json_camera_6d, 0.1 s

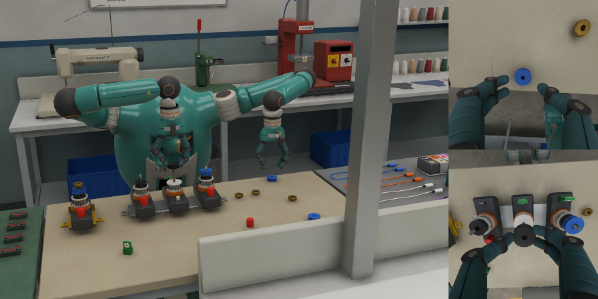R -161 38 1524, 2 94 33, 96 -11 27, 29, tips 0 -23 145, 12 23 146, -12 23 146. L 172 54 1754, 2 95 32, -96 11 -27, 46, tips 0 32 145, 12 -31 147, -12 -31 147. Base. Camera 688, -1 -95 -33
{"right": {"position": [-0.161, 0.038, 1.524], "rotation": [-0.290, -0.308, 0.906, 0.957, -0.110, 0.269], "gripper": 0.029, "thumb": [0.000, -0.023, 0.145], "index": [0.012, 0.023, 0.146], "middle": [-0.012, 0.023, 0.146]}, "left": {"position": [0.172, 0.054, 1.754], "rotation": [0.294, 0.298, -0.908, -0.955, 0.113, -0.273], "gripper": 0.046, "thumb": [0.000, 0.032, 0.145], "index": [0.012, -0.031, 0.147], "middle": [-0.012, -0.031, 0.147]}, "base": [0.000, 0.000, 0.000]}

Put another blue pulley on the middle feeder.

{"right": {"position": [-0.162, 0.041, 1.526], "rotation": [-0.291, -0.309, 0.906, 0.957, -0.110, 0.269], "gripper": 0.014, "thumb": [0.000, -0.008, 0.140], "index": [0.012, 0.012, 0.143], "middle": [-0.012, 0.012, 0.143]}, "left": {"position": [0.171, 0.076, 1.762], "rotation": [0.295, 0.300, -0.907, -0.955, 0.113, -0.273], "gripper": 0.046, "thumb": [0.000, 0.032, 0.146], "index": [0.012, -0.031, 0.147], "middle": [-0.012, -0.031, 0.147]}, "base": [0.000, 0.000, 0.000]}
